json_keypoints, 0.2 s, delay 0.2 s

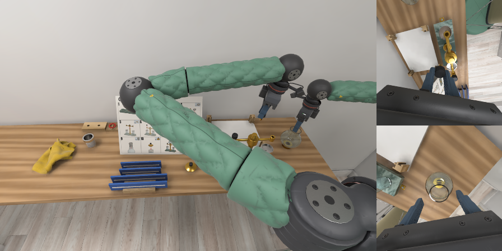R 644 -31 161, 0 0 -100, 80 -60 0, 80. L 533 216 311, 4 13 -99, -95 33 0, 22. Base. Camera -89 486 816, 72 3 -69, 7 -100 2
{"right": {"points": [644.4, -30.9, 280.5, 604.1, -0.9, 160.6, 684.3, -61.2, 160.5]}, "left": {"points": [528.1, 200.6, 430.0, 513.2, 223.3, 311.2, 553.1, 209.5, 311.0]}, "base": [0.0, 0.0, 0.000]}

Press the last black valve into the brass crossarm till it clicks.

{"right": {"points": [644.2, -31.6, 280.5, 603.9, -1.6, 160.5, 684.1, -62.0, 160.4]}, "left": {"points": [507.1, 136.1, 386.8, 495.8, 156.7, 268.0, 526.8, 147.4, 267.8]}}
